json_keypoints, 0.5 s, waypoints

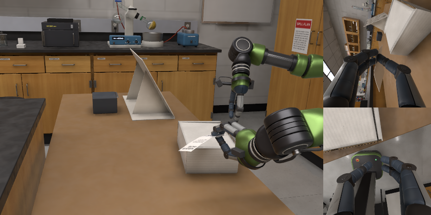R 401 -162 112, 4 0 -100, 6 -100 0, 19, tips 0 -19 146, 12 17 147, -12 17 147. L 485 152 155, 52 -85 -9, -10 4 -99, 0, tips 0 5 144, 12 -6 146, -12 -6 146. Base. Camera 570 940 464, 8 -95 -29, -99 -10 3
{"right": {"points": [396.5, -163.0, 231.8, 399.8, -143.0, 111.9, 402.3, -181.9, 111.9], "thumb": [0.0, -19.3, 145.7], "index": [11.5, 16.7, 146.9], "middle": [-11.5, 16.9, 146.8]}, "left": {"points": [422.4, 253.6, 165.7, 483.9, 152.1, 145.0, 486.0, 151.3, 164.9], "thumb": [0.0, 5.2, 143.8], "index": [11.5, -6.1, 145.6], "middle": [-11.5, -5.9, 145.8]}, "base": [0.0, 0.0, 0.000]}

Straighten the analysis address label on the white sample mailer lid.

{"right": {"points": [398.4, -163.4, 232.3, 401.8, -145.2, 112.4, 404.0, -180.3, 112.3], "thumb": [0.0, -17.2, 145.2], "index": [11.5, 15.0, 145.8], "middle": [-11.5, 16.0, 146.5]}, "left": {"points": [447.8, 147.1, 171.8, 477.0, 31.0, 158.4, 480.9, 31.5, 178.1], "thumb": [0.0, -16.9, 130.8], "index": [11.5, 14.1, 135.0], "middle": [-11.5, 14.5, 135.3]}, "base": [0.0, 0.2, 0.000]}
